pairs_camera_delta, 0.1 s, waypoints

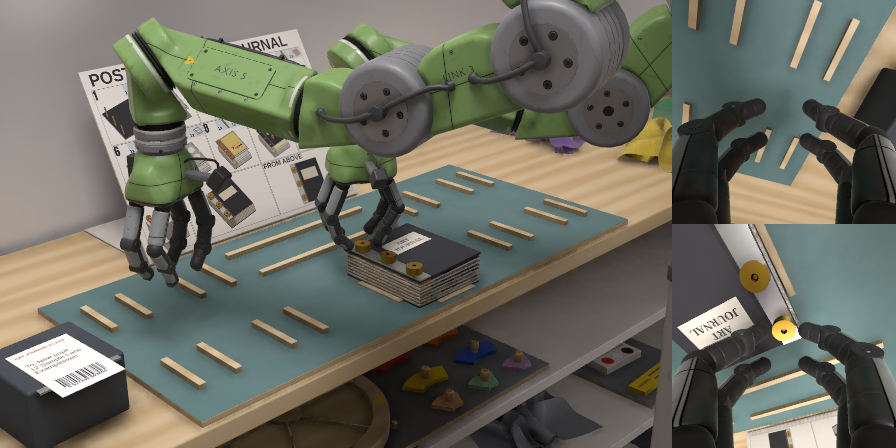R 32 13 1427, -1 87 48, -96 13 -26, 27, tips 19 -22 147, 18 21 147, -18 22 147, -18 -21 146. L -199 49 1245, 2 92 38, -48 35 -81, 32, tips 18 24 147, 18 -24 146, -18 -24 147, -18 24 146. Base. Camera 626, -2 -92 -38

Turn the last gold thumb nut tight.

R: position x=-2 y=-1 z=-2 rotation rx=-1.7 ry=-5.2 rz=-2.7 grip=+1 thumb thumb_x=+0 thumb_y=+0 thumb_z=+0 index index_x=+0 index_y=+1 index_z=+0 middle middle_x=+0 middle_y=+0 middle_z=+0 | L: position x=+0 y=+0 z=+0 rotation rx=+0.0 ry=-0.1 rz=+0.0 grip=-1 thumb thumb_x=+0 thumb_y=-1 thumb_z=+0 index index_x=+0 index_y=-1 index_z=+1 middle middle_x=+0 middle_y=+0 middle_z=+0 ring ring_x=+0 ring_y=-1 ring_z=+0 | base forward=+0 left=+0 turn_left=+0.0
